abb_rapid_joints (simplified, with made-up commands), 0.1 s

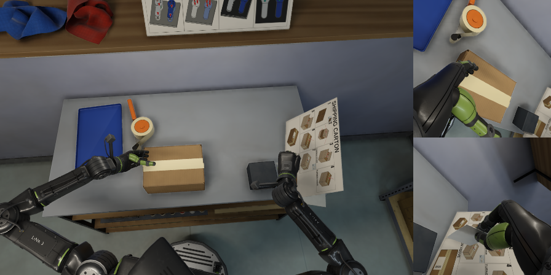R joints 71 69 -64 122 33 -70 46, 537 -329 247, 40 -29 -87, 92 12 38, 0, tips 15 40 124, 21 49 125, 4 53 125, -12 49 121, -28 48 109. L joints 112 77 -114 125 86 -44 131, 459 199 229, 26 -89 -39, -51 -46 72, 96, tips 15 26 115, 21 -120 115, 4 -121 116, -12 -121 113, -28 -116 93. Torso joints 457. Base. Camera 105 -84 1237, 43 7 -90, 18 -98 1
T_ROB_R: MoveAbsJ [70.6,69.4,-63.9,121.8,33.0,-70.3,45.6], v10, fine, tool0;
T_ROB_R: g_MoveTo 0.0;
T_ROB_R: Set_thumb [14.6,39.6,124.0];
T_ROB_R: Set_index [21.2,49.3,125.2];
T_ROB_R: Set_middle [3.6,52.5,125.4];
T_ROB_R: Set_ring [-12.4,48.7,121.0];
T_ROB_R: Set_little [-28.0,48.4,109.5];
T_ROB_L: MoveAbsJ [112.5,76.6,-113.6,124.7,86.4,-44.1,131.1], v10, fine, tool0;
T_ROB_L: g_MoveTo 96.0;
T_ROB_L: Set_thumb [15.3,26.4,114.7];
T_ROB_L: Set_index [21.0,-120.2,115.3];
T_ROB_L: Set_middle [3.9,-120.5,116.2];
T_ROB_L: Set_ring [-12.1,-121.0,113.0];
T_ROB_L: Set_little [-27.9,-116.0,93.3];
Set_torso [457.2];
Set_base [0.0,0.0,0.0];

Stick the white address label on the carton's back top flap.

T_ROB_R: MoveAbsJ [76.7,61.2,-62.8,116.0,49.4,-77.8,33.7], v400, fine, tool0;
T_ROB_R: Set_thumb [15.8,49.7,120.4];
T_ROB_R: Set_index [20.4,45.5,123.6];
T_ROB_R: Set_middle [4.0,48.5,124.2];
T_ROB_R: Set_ring [-11.8,48.1,121.0];
T_ROB_R: Set_little [-27.9,48.4,109.5];
T_ROB_L: MoveAbsJ [112.5,76.7,-113.6,124.9,86.4,-44.1,131.1], v10, fine, tool0;
T_ROB_L: Set_thumb [15.0,27.4,114.6];
T_ROB_L: Set_index [21.1,-121.0,114.9];
T_ROB_L: Set_middle [3.9,-120.9,116.5];
T_ROB_L: Set_ring [-12.5,-121.4,112.5];
T_ROB_L: Set_little [-28.3,-117.8,92.2];
Set_base [0.0,0.2,0.0];
